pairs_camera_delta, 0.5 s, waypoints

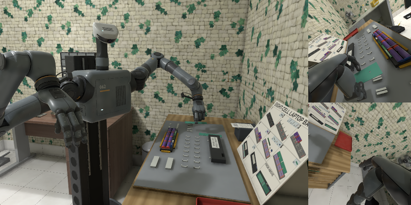R -243 91 592, -2 98 21, 78 15 -60, 96, tips 17 -13 122, 29 106 123, 6 107 125, -18 107 121. L 252 122 1244, 0 98 19, -4 -19 98, 19, tips 17 -22 108, 26 -69 109, 6 -45 65, -13 -42 58. Base. Camera 461, 2 -98 -22

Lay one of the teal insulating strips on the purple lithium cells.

R: position x=+0 y=+0 z=+0 thumb thumb_x=+0 thumb_y=+0 thumb_z=+0 index index_x=+0 index_y=+0 index_z=+0 middle middle_x=+0 middle_y=+0 middle_z=+0 ring ring_x=+0 ring_y=+0 ring_z=+0 | L: position x=-55 y=+6 z=-21 rotation rx=-0.4 ry=+32.6 rz=+7.9 grip=-15 thumb thumb_x=+0 thumb_y=-3 thumb_z=-2 index index_x=-1 index_y=+5 index_z=-2 middle middle_x=+0 middle_y=+0 middle_z=+0 ring ring_x=+0 ring_y=+1 ring_z=+0 | base forward=+0 left=+0 turn_left=+0.0
